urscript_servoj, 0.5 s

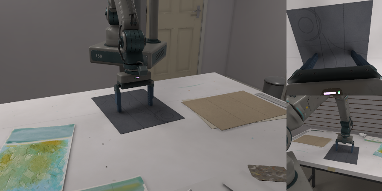R joints -23 52 10 89 -12 37 -8, 569 297 14, 5 5 -100, 73 -68 0, 110. Torso joints 585. Camera 1333 607 390, -87 -32 -38, -35 94 1
servoj([-0.3999, 0.9103, 0.1811, 1.5454, -0.2079, 0.6395, -0.1483])
rq_move(0)
set_torso([0.585])

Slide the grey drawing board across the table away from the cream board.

servoj([-0.3652, 0.8040, 0.1614, 1.7985, -0.2104, 0.4931, -0.1318])
